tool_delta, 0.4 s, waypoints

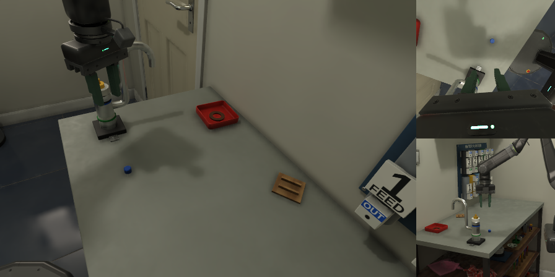R -199 292 461, 0 100 0, -49 0 -87, 38. Base. Camera 481, 5 66 75, 100 -7 0

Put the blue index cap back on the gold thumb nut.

R542525544499500440500 B500500500
